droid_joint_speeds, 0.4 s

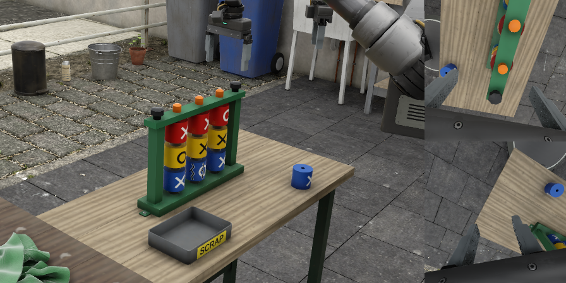R joints 145 44 -128 132 -68 31 145, 393 -311 368, 0 0 -100, -42 91 0, 50. L joints 125 -3 -121 76 -66 41 61, 566 37 361, 0 0 -100, 96 -29 0, 108. Torso joints 729. Base. Camera 56 1536 783, 31 -87 -38, -93 -36 6

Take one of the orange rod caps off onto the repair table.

[0.00, 0.00, 0.00, 0.00, 0.00, 0.00, 0.01, 0.55, -0.16, -0.08, -0.07, -0.15, 0.05, -0.06, -0.03, 0.60, 0.000, 0.000, 0.000, 0.000]
